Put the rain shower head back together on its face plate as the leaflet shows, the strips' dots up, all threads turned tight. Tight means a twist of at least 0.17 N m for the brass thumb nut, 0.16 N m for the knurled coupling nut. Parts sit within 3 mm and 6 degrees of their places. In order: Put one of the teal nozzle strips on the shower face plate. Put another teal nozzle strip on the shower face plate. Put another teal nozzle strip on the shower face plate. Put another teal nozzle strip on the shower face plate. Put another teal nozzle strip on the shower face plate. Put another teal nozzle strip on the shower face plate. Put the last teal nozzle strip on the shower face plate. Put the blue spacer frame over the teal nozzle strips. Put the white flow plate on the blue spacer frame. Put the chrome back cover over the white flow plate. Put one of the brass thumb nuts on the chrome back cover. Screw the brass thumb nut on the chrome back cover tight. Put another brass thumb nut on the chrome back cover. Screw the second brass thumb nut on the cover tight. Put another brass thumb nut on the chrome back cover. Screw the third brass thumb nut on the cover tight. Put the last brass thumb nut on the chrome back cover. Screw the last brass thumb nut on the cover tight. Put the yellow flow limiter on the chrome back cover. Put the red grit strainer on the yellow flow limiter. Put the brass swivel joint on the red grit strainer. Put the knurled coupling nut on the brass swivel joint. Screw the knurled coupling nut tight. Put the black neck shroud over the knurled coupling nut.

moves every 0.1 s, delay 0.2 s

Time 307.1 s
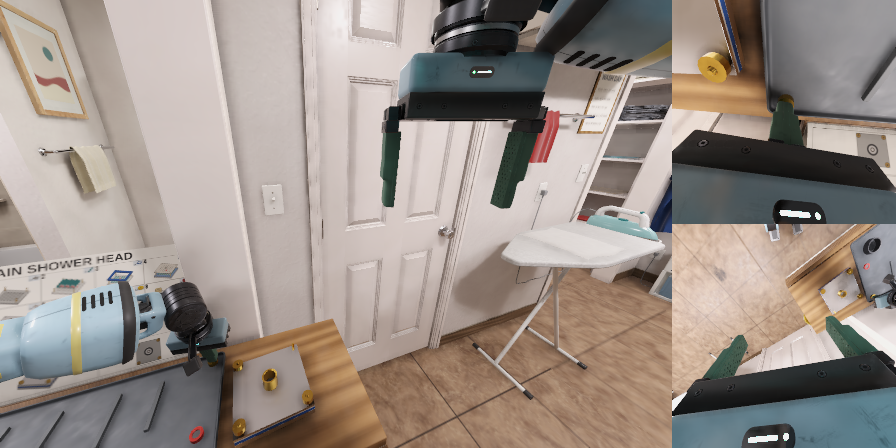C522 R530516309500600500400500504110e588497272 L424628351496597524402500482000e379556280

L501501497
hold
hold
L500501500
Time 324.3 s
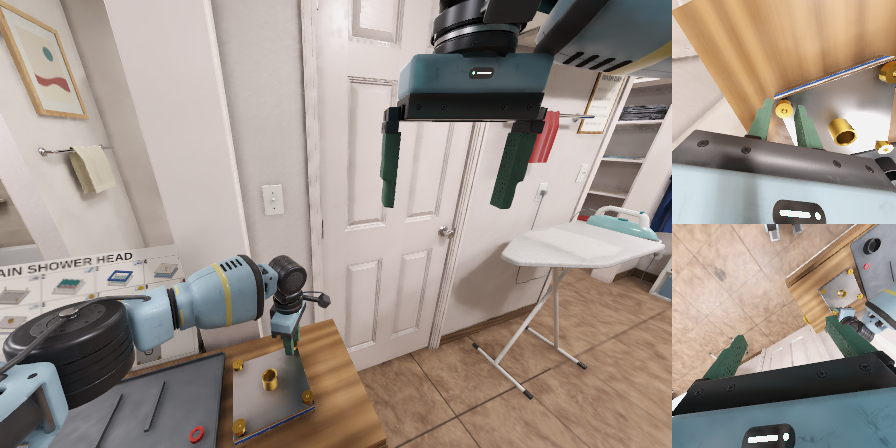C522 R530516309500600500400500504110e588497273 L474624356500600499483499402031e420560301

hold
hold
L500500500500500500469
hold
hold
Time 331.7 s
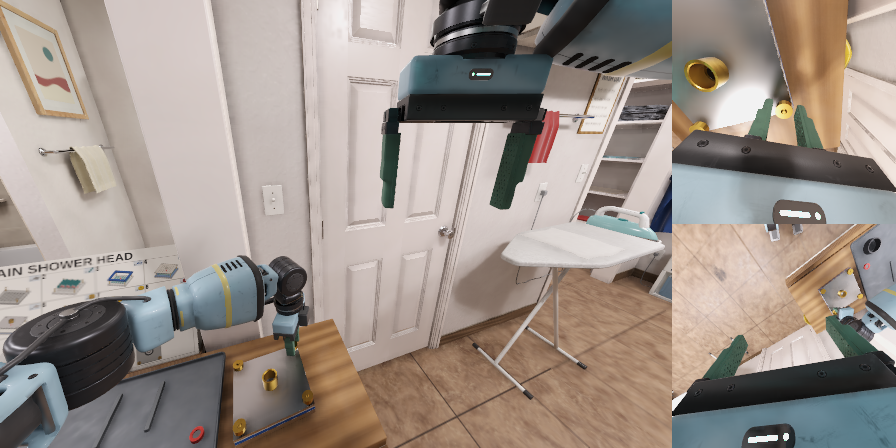C522 R530516309500600500400500504110e588497273 L474624356500600500511500599031e420560301

L500500500500478500500
L500500500500459500500
L500500500500449500500e501499501
L500500500500447500500
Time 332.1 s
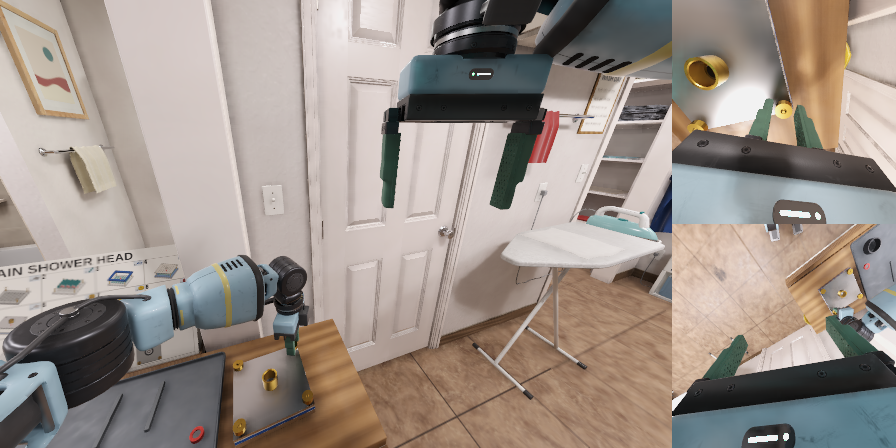C522 R530516309500600500400500504110e588497273 L474624356500600500501500600030e420560301

L500500500500448500500
L500501499500448500500e500500500
L500500500500447500500
L500499500500448500500
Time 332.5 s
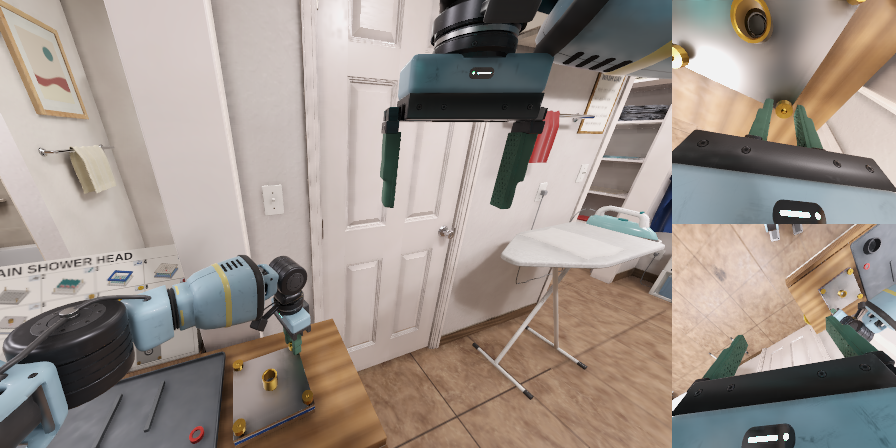C522 R530516309500600500400500504110e588497273 L474624356500600500431500572030e420560301

L500500500500448500500e500500500
L500500500500447500500
L500500500500447500500
L500500500500448500500e500499500
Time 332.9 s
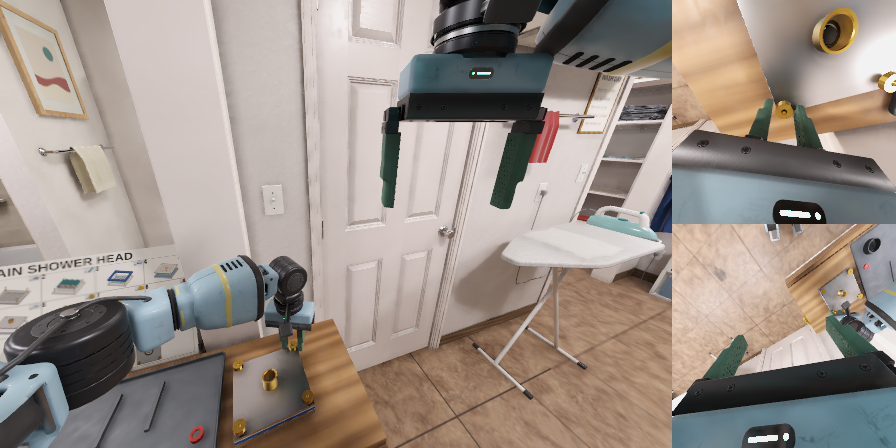C522 R530516309500600500400500504110e588497273 L474624356500600500401500512030e420560301

L500500500501448500500
L500500500501448500500
L500501500500448500500e500500500
L500500501500447500500
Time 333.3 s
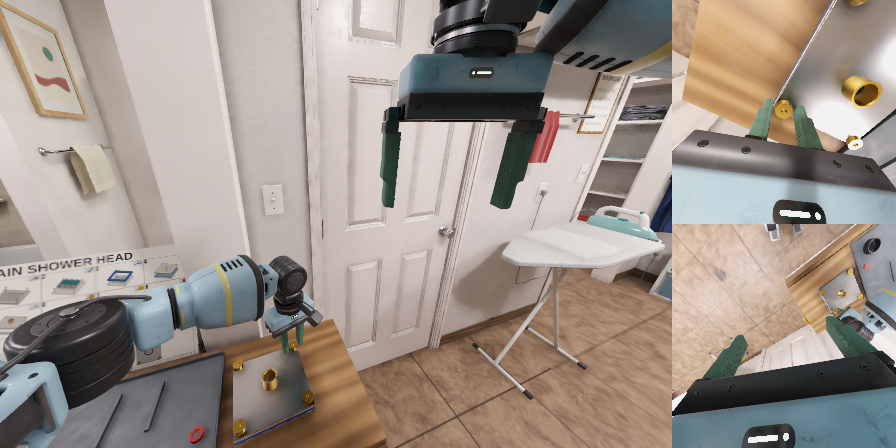C522 R530516309500600500400500504110e588497272 L474624356500600500429500430030e420560301

L500500500500447500500
L500500500500451500500
L500500500500470500500e500498500
L500500500500490500500
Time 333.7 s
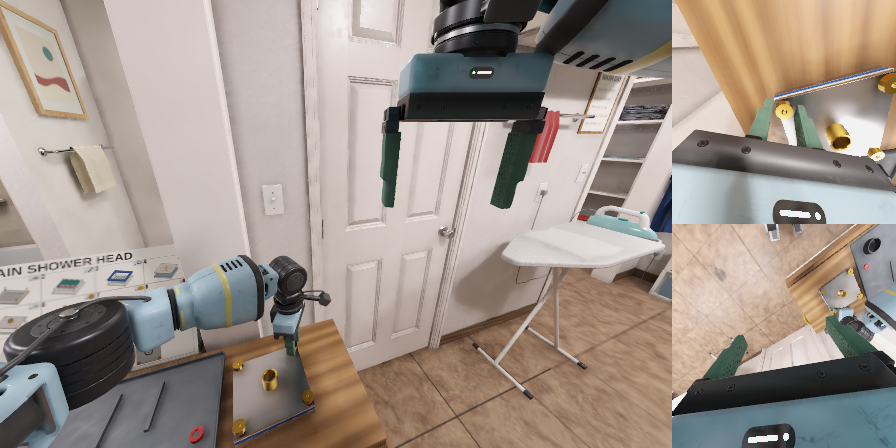C522 R530516309500600500400500504110e588497272 L474624356500600500500500400030e420560301

L500500500
L500500500500500500500
hold
L500500500500500500470
hold
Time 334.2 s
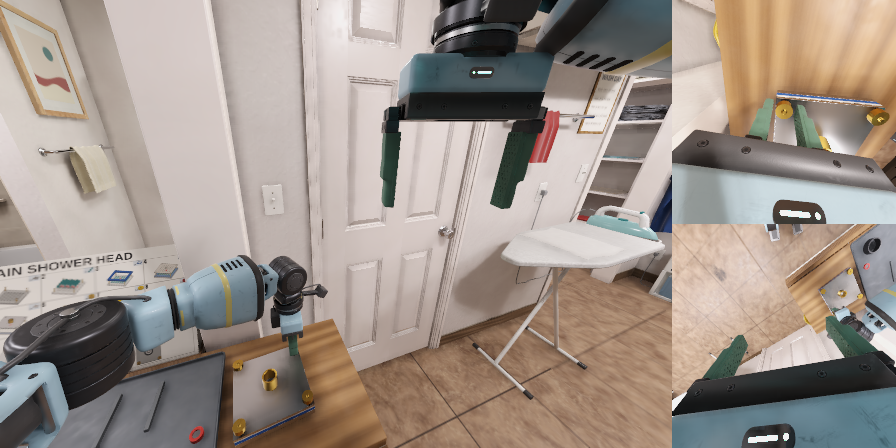C522 R530516309500600500400500504110e588497272 L474624356500600500526500404030e420560301

hold
hold
L500500500500504500500
L500500500500524500500
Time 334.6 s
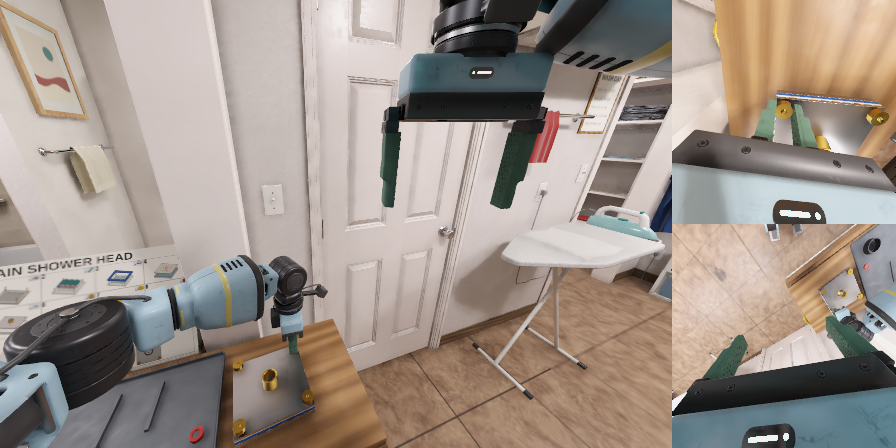C522 R530516309500600500400500504110e588497273 L474624356500600500526500404022e420560301

L501500500500546500500
L501500500500557500500e500499500
L501500500500558500500
L501500500500558500500
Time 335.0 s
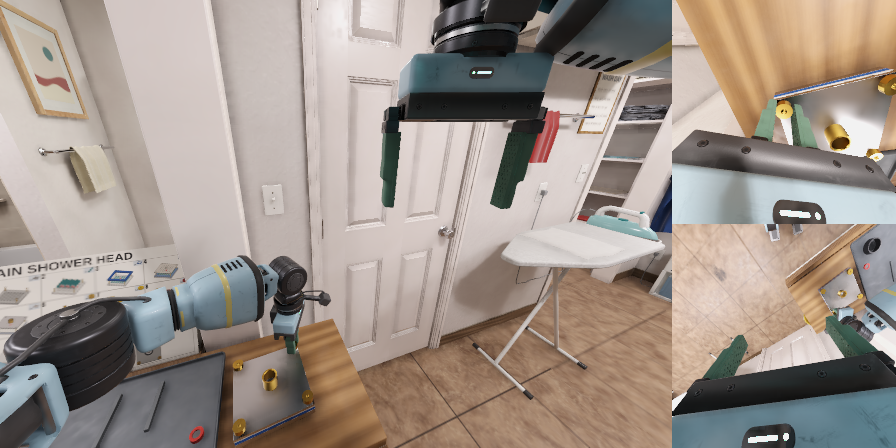C522 R530516309500600500400500504110e588497272 L474624356500600500491500400022e420560301

L501500500500559500500e500498500
L501500500499559500500
L501500500499558500500
L501500500500558500500e501499501
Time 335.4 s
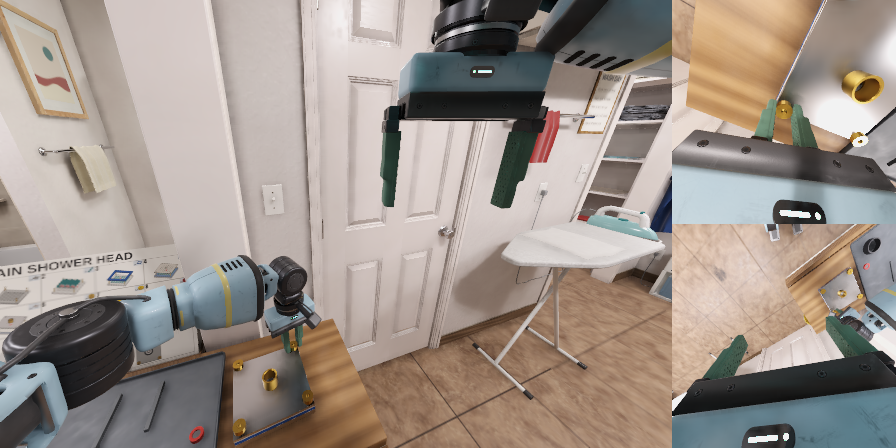C522 R530516309500600500400500504110e588497272 L474624356500600500412500453022e420560301

L501500500500558500500
L501500500500558500500
L501500500500559500500e500499500
L501500500499559500500
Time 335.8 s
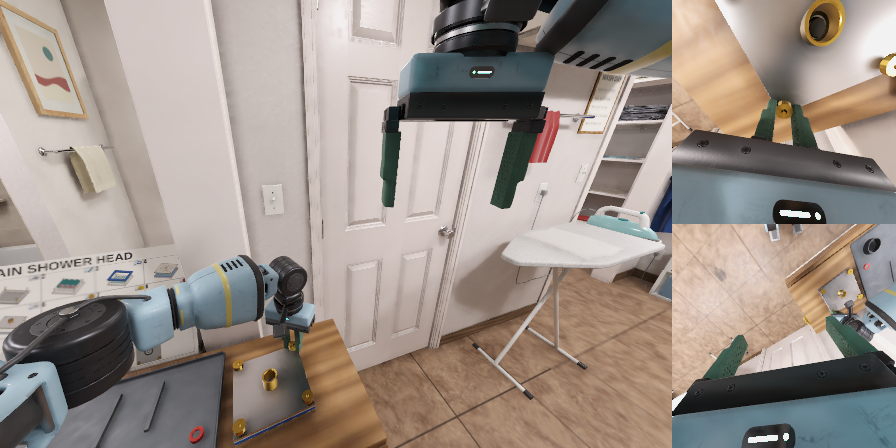C522 R530516309500600500400500504110e588497272 L474624356500600500404500526022e420559301

L501500499499558500500
L501500499500558500500e500499500
L501500499500554500510
L501500499500534500509
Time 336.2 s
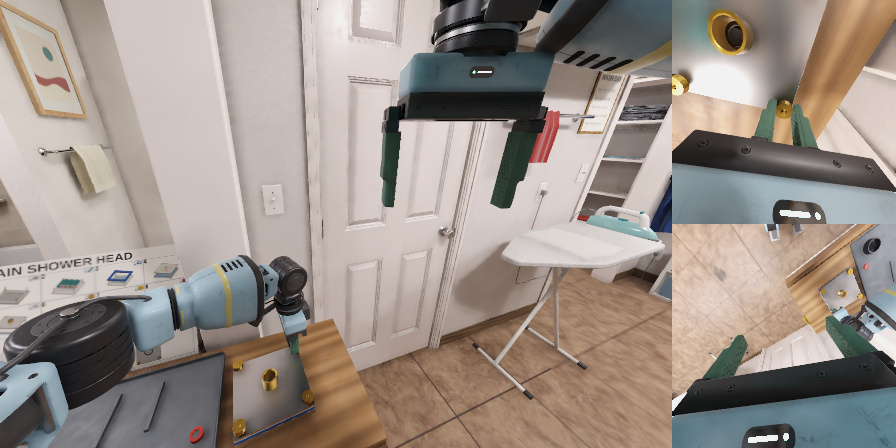C522 R530516309500600500400500504110e588497272 L474624356500600500469500595022e421560301

L500500500500513500500
hold
L499500500500496500500
L500500500500477500500
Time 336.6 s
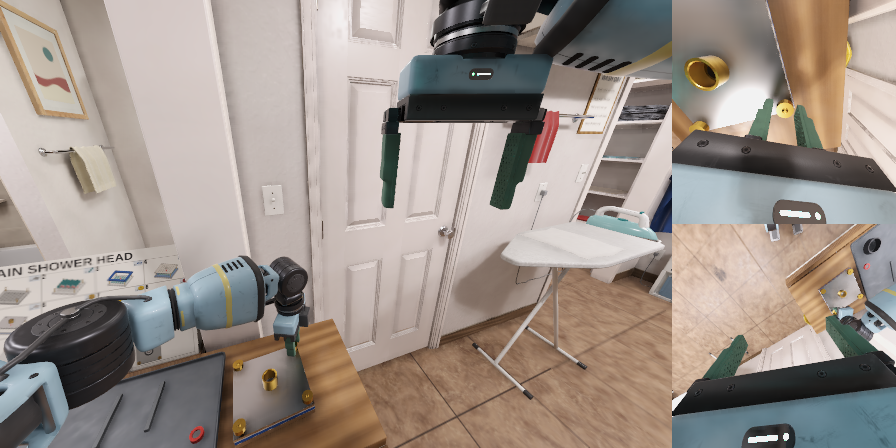C522 R530516309500600500400500504110e588497273 L474624356500600500511500599031e420560301

L500500500500458500500e500498501
L500500500500449500500
L500500500500447500500
L499500500500447500500e500500500
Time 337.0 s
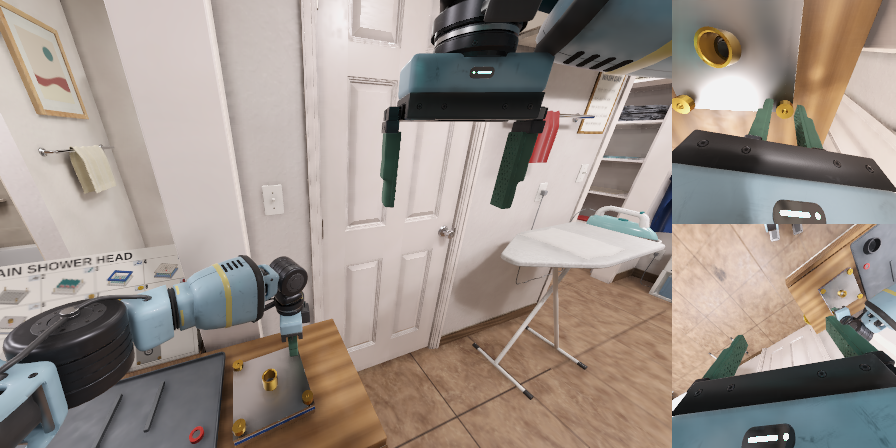C522 R530516309500600500400500504110e588496272 L474624356500600500469500595031e420559301

L500500500500447500500
L500500501500447500500
L500501500500448500500e500500500
L500500500501448500500
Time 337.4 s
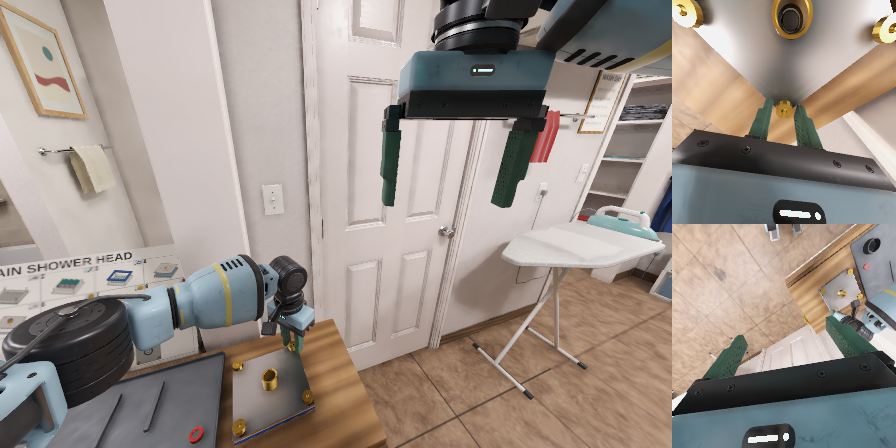C522 R530515309500600500400500504110e588497272 L474624356500600500410500544031e420559301

L500499500501447500500
L500500499500447500500e500500500
L500500500500448500500
L500500501500448500500
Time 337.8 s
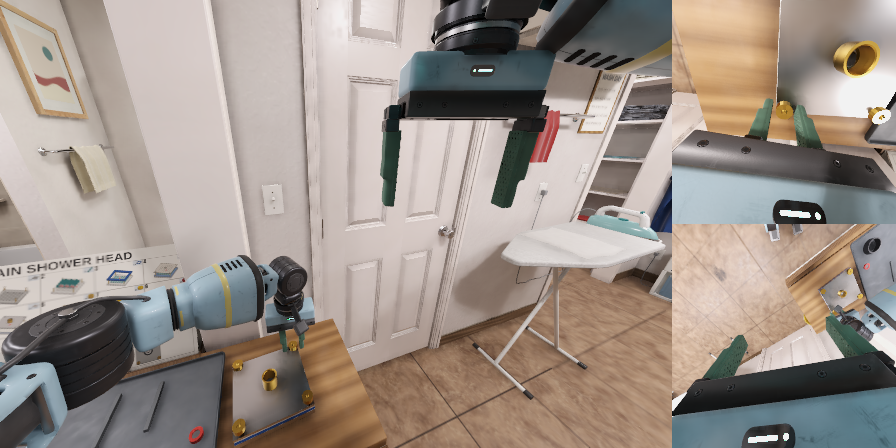C522 R530515309500600500400500504110e588497272 L474624355500600500406500467031e420560301

L500501500500447500500e500499500
L500500500501447500500
L500499500501447500500
L500500500500447500500
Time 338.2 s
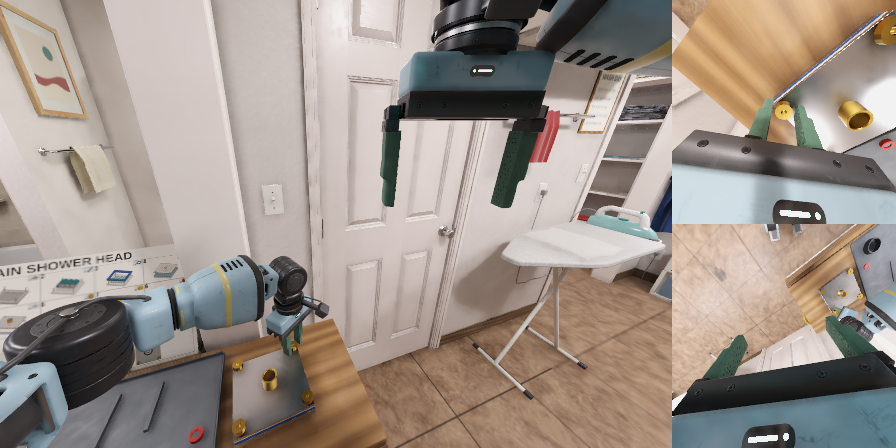C522 R530516309500600500400500504110e588497272 L474624356500600499449499414031e421560301

L500500500500451500500e501499500
L500500500500470500500
hold
L500501500500498500500
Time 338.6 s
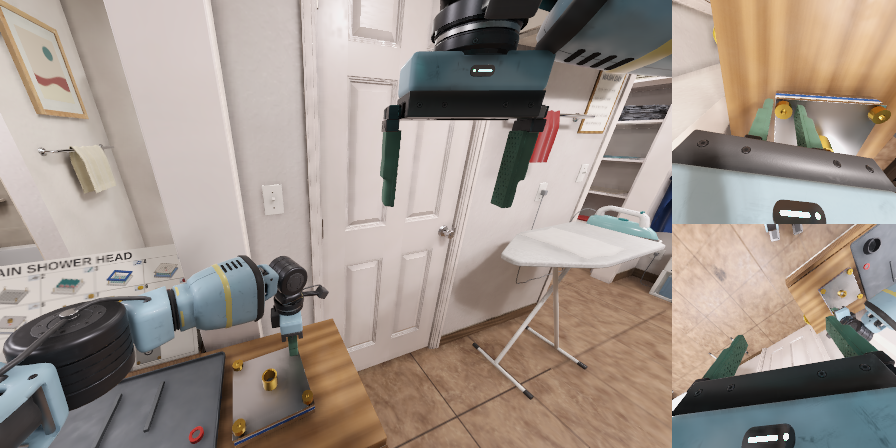C522 R530516309500600500400500504110e588497272 L474624356500600500529500404031e420560301

hold
hold
L500500500500501500469
hold
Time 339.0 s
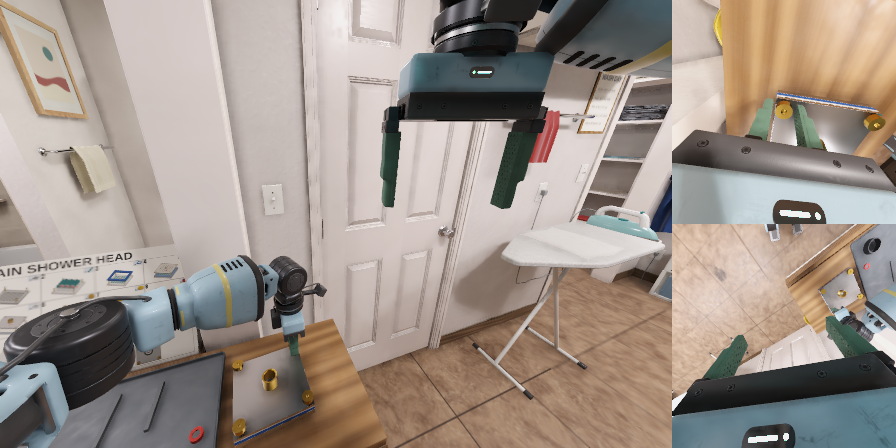C522 R530516309500600500400500504110e588497272 L474624356500600500533500406031e421560301

hold
hold
L500500500500504500500
L500500500500522500500
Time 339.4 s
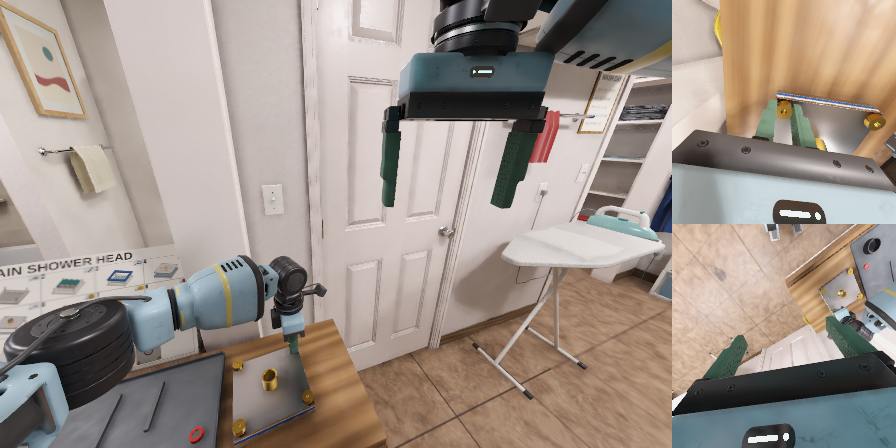C522 R530516309500600500400500504110e588497272 L474624356500600500532500405020e420560301

L500500500500542500500
L500500500500551500500e500498500
L500500500500553500500
L500500500500554500500
